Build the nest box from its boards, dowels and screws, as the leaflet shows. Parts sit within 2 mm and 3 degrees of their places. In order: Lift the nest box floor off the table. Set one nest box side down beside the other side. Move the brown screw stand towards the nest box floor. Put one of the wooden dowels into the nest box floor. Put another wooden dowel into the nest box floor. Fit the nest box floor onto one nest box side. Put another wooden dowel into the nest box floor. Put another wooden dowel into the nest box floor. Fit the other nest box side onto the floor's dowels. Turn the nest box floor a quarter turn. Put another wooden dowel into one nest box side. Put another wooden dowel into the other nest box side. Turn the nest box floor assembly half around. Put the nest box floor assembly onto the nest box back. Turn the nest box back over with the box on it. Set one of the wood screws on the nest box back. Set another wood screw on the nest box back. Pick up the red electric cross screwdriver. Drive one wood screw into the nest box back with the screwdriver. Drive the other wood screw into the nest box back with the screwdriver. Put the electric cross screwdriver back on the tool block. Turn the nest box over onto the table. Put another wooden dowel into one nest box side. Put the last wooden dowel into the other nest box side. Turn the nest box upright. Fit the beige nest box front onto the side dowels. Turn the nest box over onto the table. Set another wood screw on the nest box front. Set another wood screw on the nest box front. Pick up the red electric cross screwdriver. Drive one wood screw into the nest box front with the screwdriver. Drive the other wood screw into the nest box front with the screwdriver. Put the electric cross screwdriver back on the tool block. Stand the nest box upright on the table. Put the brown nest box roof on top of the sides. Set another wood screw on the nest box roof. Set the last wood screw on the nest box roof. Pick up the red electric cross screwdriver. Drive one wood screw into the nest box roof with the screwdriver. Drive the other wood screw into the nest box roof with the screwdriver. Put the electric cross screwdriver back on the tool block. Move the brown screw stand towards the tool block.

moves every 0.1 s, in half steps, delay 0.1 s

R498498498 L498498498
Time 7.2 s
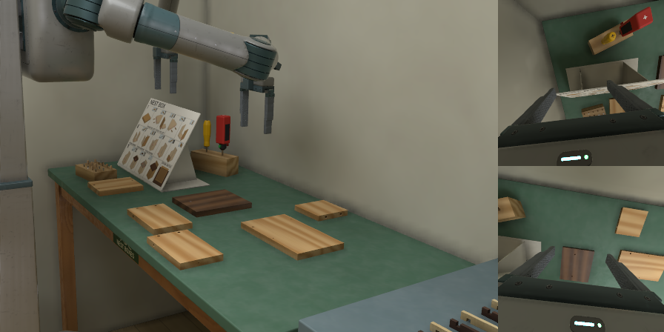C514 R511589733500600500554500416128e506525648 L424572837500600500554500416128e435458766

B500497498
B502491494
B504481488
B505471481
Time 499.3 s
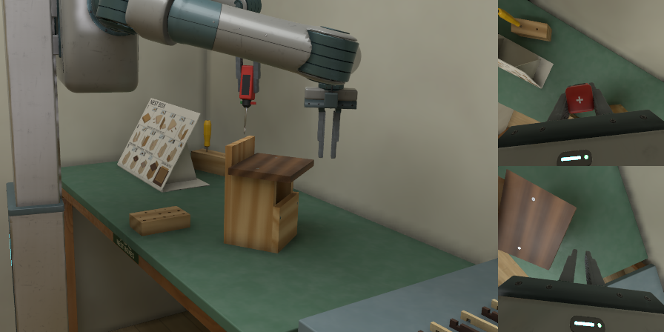C514 R555585625500600500600500491020e539515541 L503559739503599510596500472042e433471779

L452536654505446505500e427532532
L452538654505446505500e434532527
L452538654507446505500e442534523
L454542654507444505500e454528516
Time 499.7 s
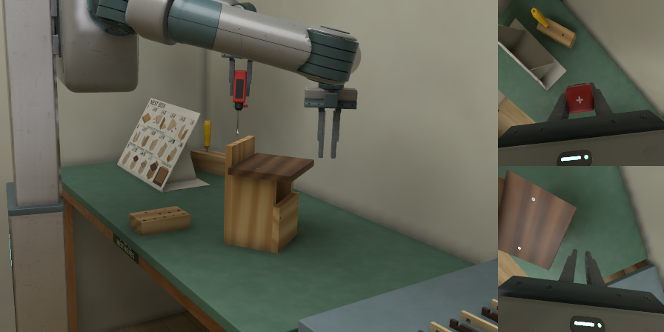C514 R555585625500600500600500491020e539515541 L496566764497599512600503503042e420477784

L454542652509444504500
L454544652511442504500
L455546649511442504500
L455550649513440503500e497532505
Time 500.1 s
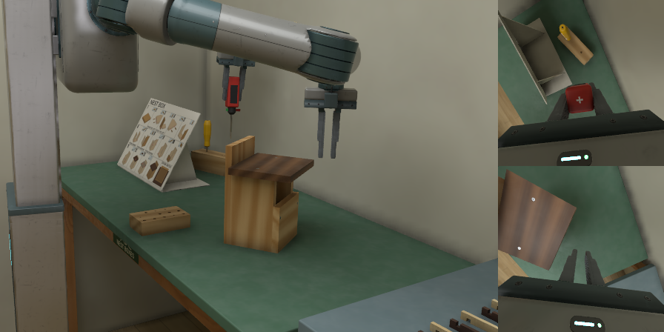C514 R555585625500600500600500491020e539515541 L489572786490599514595505530042e415480786

L456554645513440503500e506530501
L459558630515440503500e520528498
L467560610516442500500
L478556575515452501500
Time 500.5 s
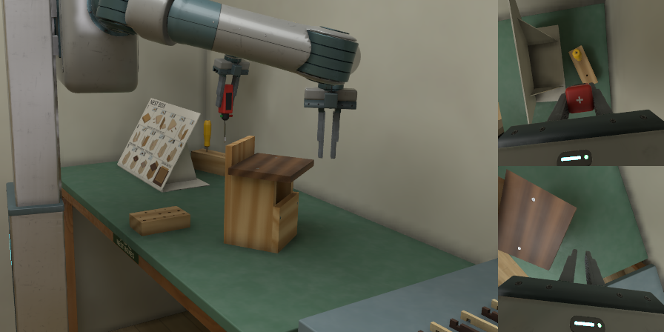C514 R555585625500600500600500491020e539515541 L482582809483597515579504561042e414485787

L489552543512466499500
L495534515
L498516502504492499500
hold
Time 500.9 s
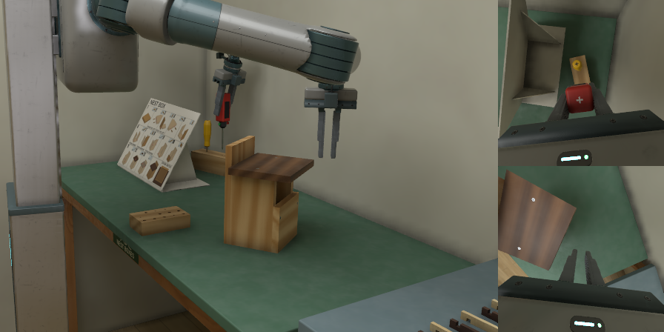C514 R555585625500600500600500491020e539515541 L480591818480596518566500575042e418490786

hold
hold
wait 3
L503494493
L503492493
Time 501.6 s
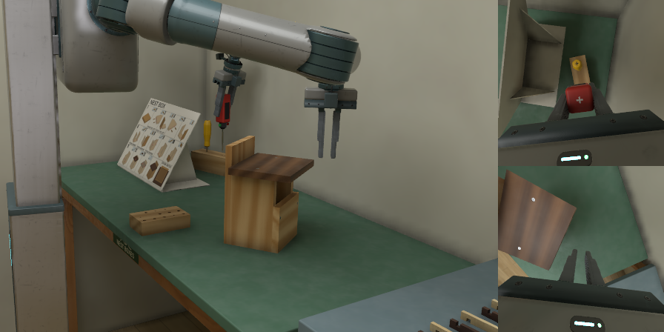C514 R555585625500600500600500491020e539515541 L480591817480596518566500575042e418491786

hold
hold
hold
L499508496500498502500
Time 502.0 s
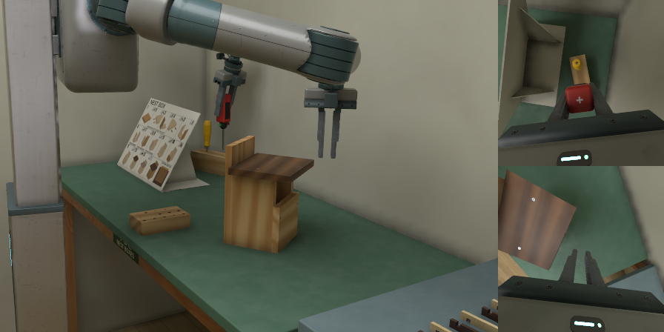C514 R555585625500600500600500491020e539515541 L481591817480596518566500575042e418490786

L501522496
L501532496
L500534498
L498536498
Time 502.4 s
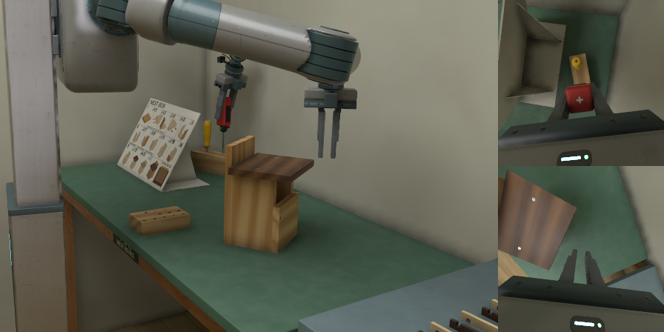C514 R555585625500600500600500491020e539515541 L481596817478596518565501576042e421493785

L498540498
L497548497e527524492
L499554496
L499560496
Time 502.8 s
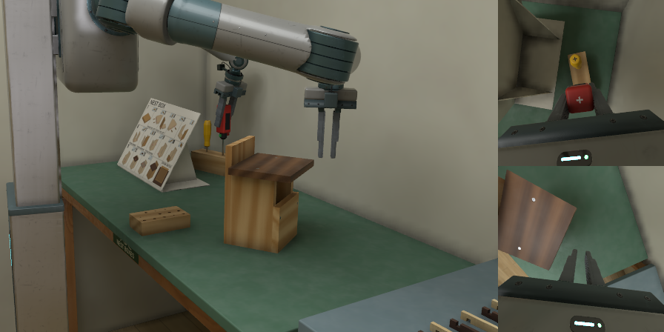C514 R555585625500600500600500491020e539515541 L481604817479596518565501576042e423497785

L499558496
L497540497
hold
hold
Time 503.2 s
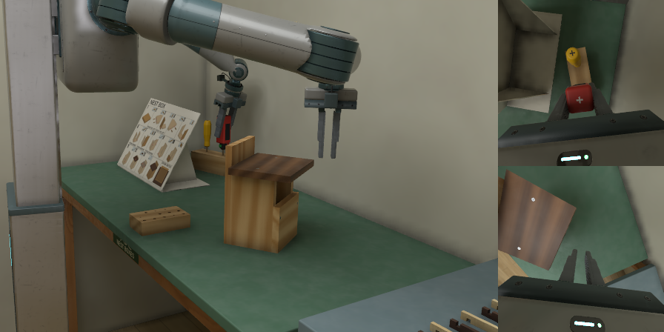C514 R555585625500600500600500491020e539515541 L481612817479596518565501576042e426501784

hold
hold
hold
L500500498500500500524
hold
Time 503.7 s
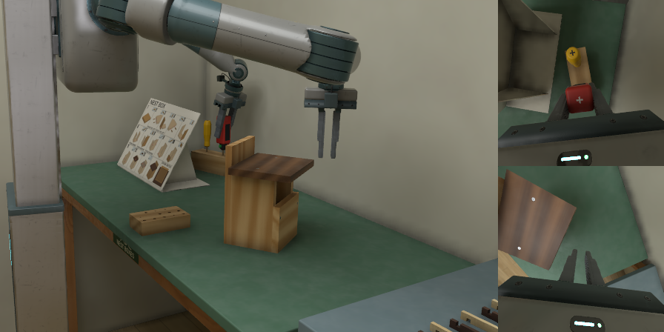C514 R555585625500600500600500491020e539515541 L481612817479596518565500576042e426501784

hold
hold
hold
hold
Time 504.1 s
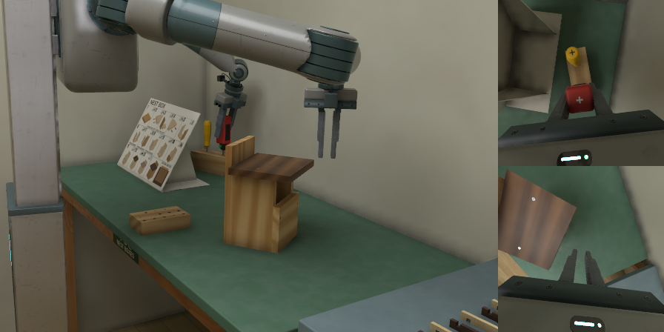C514 R555585625500600500600500491020e539515541 L481612817479596518565500576054e426501784

hold
hold
L497480497
L497450497
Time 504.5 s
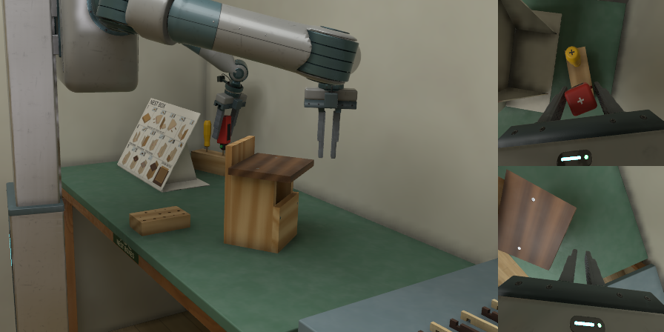C514 R555585625500600500600500491020e539515541 L481612817479596518565500576066e426501784

L498418498
L500396498e479448509
L497386495e479444507
L496382493498504500500e475442506
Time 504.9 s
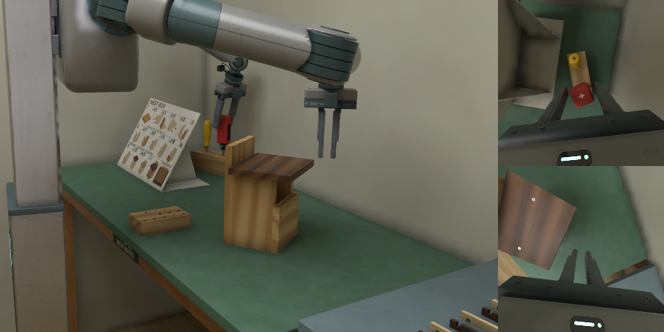C514 R555585625500600500600500491020e539515541 L481598817479596518565500576066e421494785

L494382473494514501500e469448507
L486386446490530502500e455450508
L477402407486542503500e444456508
L468426376486550503500e440464507
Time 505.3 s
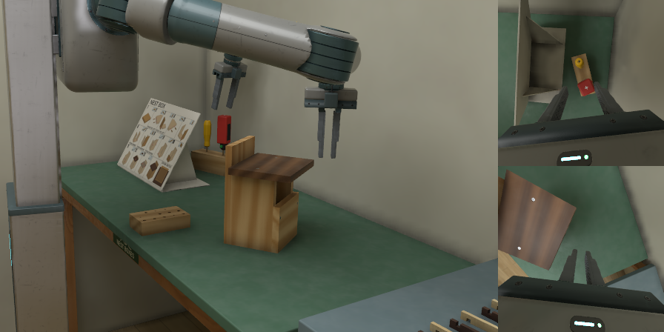C514 R555585625500600500600500491020e539515541 L480580810481597517575503566066e413485787

L463450352484552503507
L461474341484552503500
L460490337484550503504
L459502335486550503500
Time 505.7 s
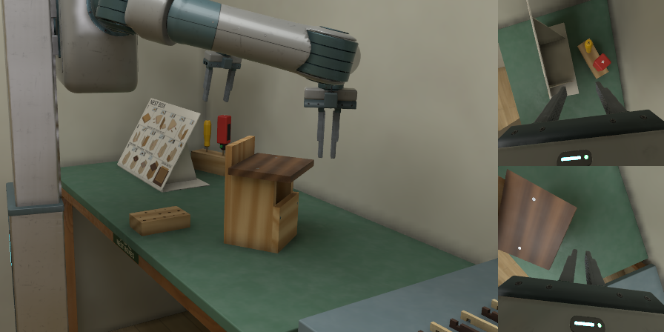C514 R555585625500600500600500491020e539515541 L474574787484598515590508542077e404482788

L459510335486548503503e502498500
L457516335486546501500
L457522335486544501503
L459528335488544501500
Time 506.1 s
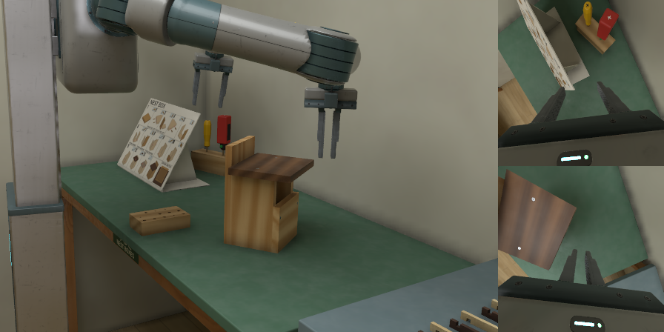C514 R555585625500600500600500491020e539515541 L468576761487598512598511516083e403483788

L464536336488546501503e568512491
L470544337488546501500e591512486
L483554340488546501500
L501566346488546501500
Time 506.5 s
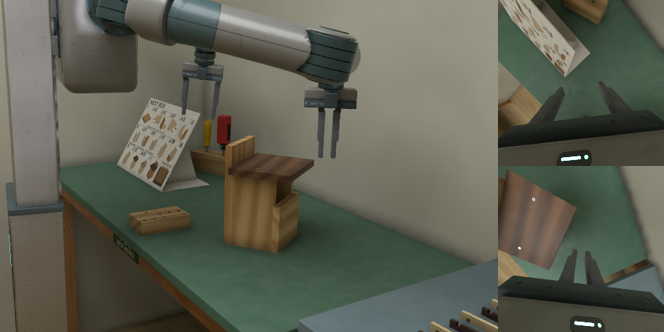C514 R555585625500600500600500491020e539515541 L463581739490599510599511494086e411484787

L514576351489546498505
L521584354489544498500e654562445
L519588354489542498500e651574432
L511588356491540498500e643582423
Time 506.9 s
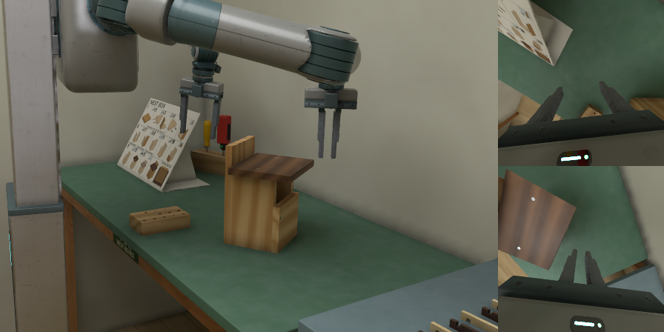C514 R555585625500600500600500491020e539515541 L466595712492599507593510466091e441493778

L499586355491538498505e632590413
L486584356493538495500e620598406
L474580356493536495500e593622410
L463576359493536495500e571638404
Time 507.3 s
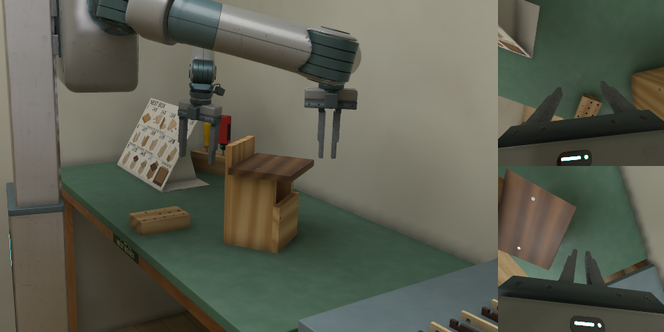C514 R555585625500600500600500491020e539515541 L466609689495600505584507446096e461509763

L447574362493538497504e552646402
L432572368493540495500e531654401
L420568380493542495500e512646407
L410564399493544495500e483644424
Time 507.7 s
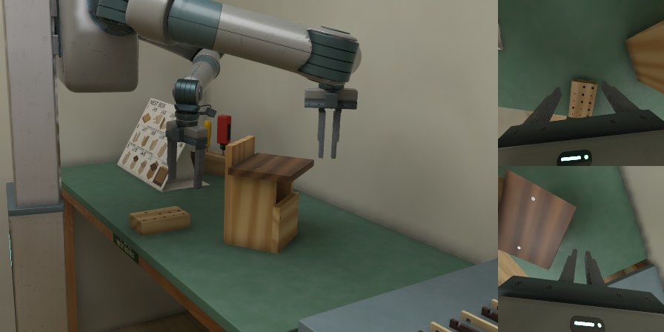C514 R555585625500600500600500491020e539515541 L456622668497600503570504429100e468534747

L415558429495540495500e473616444
L430552460495530497500
L453540484497518497500
L474524495498510498500
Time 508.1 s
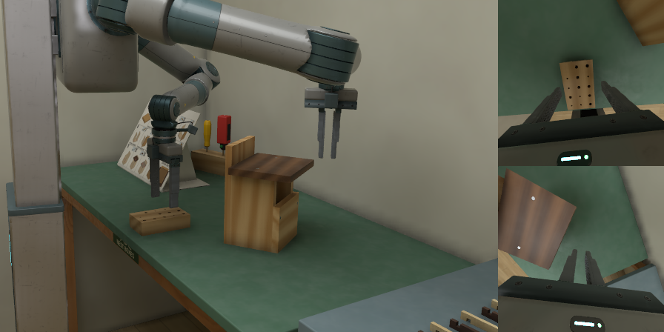C514 R555585625500600500600500491020e539515541 L445630659500600501556501417100e464550739

hold
hold
L498500500
hold
hold
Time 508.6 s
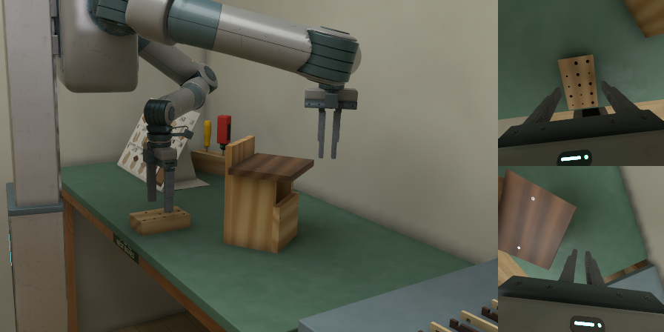C514 R555585625500600500600500491020e539515541 L443632658500600500554500416100e463551739

hold
L498500502
L497502505
hold
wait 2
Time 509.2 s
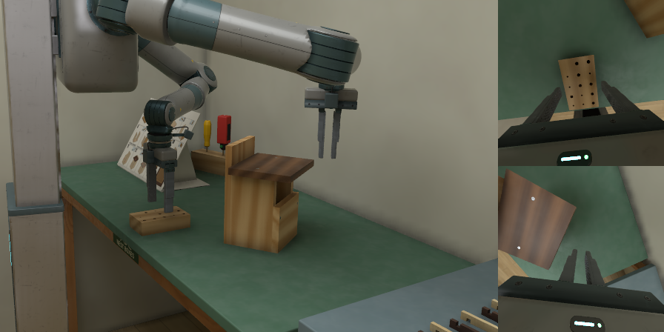C514 R555585625500600500600500491020e539515541 L443632659500600500554500416100e463551740

hold
L497518503
L497536503e473524508
L497548503e457538510
L496550501e457538510
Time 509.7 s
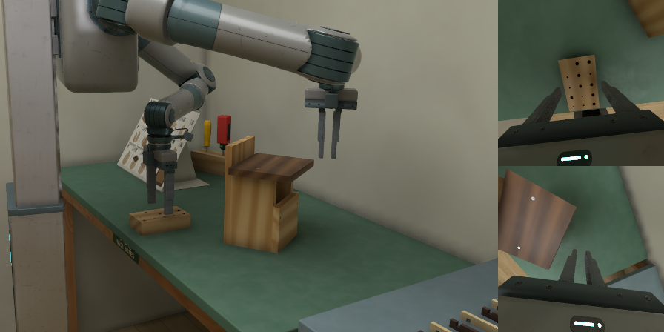C514 R556585625500600500600500491020e539515541 L443636659500600500554500416100e460554740

L497546503e468526505
L498542500
L498528500
L498516500
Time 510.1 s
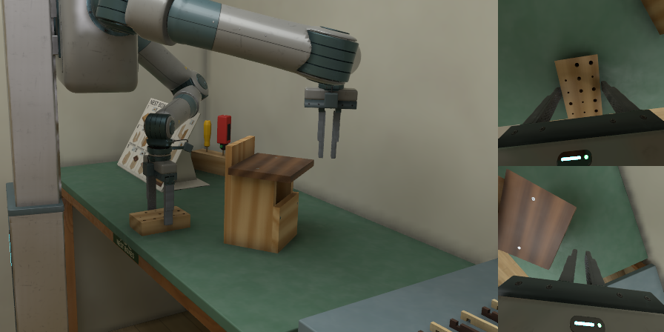C514 R555585625500600500600500491020e539515541 L443643659500600500554500416100e455558741

hold
hold
hold
L498498500500500500460
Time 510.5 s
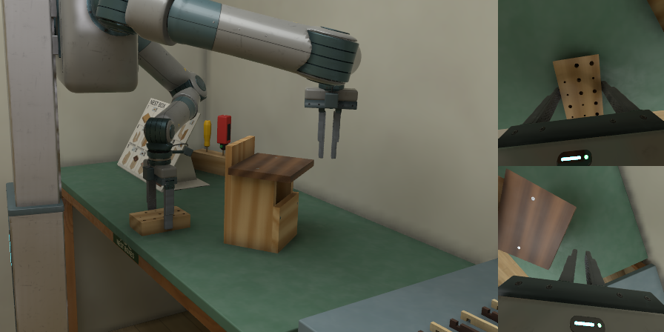C514 R555585625500600500600500491020e539515541 L443645659500600500554500416100e455559741

L498498500500500500460
L498498500500500500460
L498498500500500500490
L498498500500500500490
L498498500500500500490
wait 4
L498470498
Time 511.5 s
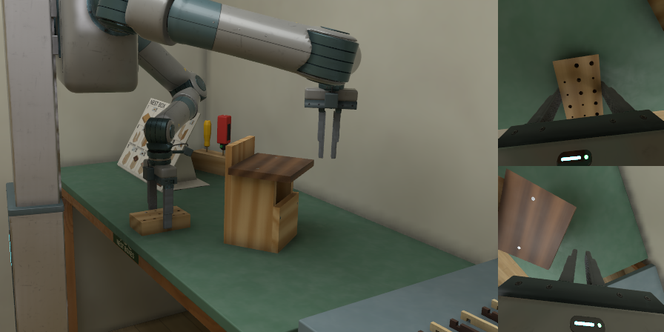C514 R555585625500600500600500491020e539515541 L443645660500600500554500416090e455559741

L496446501500498500500
L496430509500488498500e508474517
L493436526500476500500
L485470561500462500500
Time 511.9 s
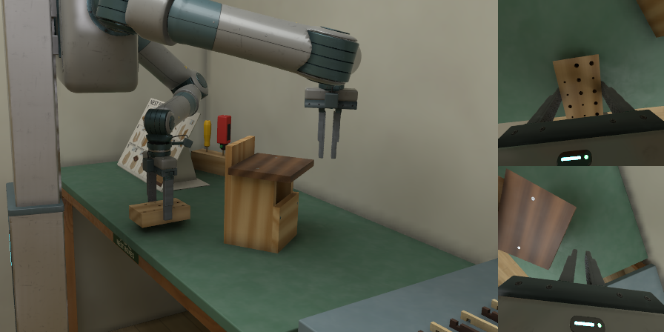C514 R556585625500600500600500491020e539515541 L443636661500600500558500419090e455556743

L476506595500450500500e405480597
L462532625500446500500e369472619
L449540640500448500500e351460623
L439534649502452500500e340444619
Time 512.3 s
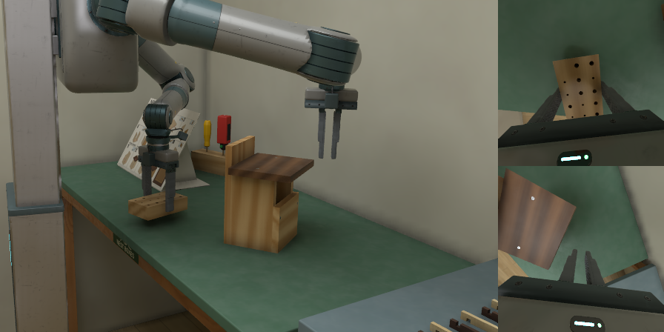C514 R555585625500600500600500491020e539515541 L438639678500600500579500438090e437552760

L430524649502456500500e321438609
L422512646502460500500e306428596
L415502644500462500500e309412583
L408490641500464500500e319394569
